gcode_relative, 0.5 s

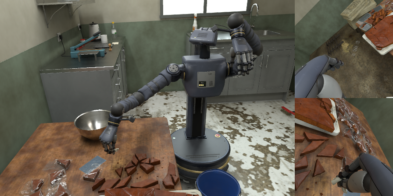R 630 -616 698, 0 0 -100, 86 -50 0, 0, tips 14 40 126, 25 47 125, 7 49 126, -10 43 56, -22 42 51. L 606 -5 1109, 0 0 -100, -100 0 0, 96, tips 15 12 123, 21 -106 124, 4 -106 125, -13 -107 122, -28 -104 102. Camera 1585 -420 1433, -91 0 -42, 2 100 -5

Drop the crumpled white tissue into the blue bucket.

T1 G91 G1 X-2.5 Y1.6 Z11.3
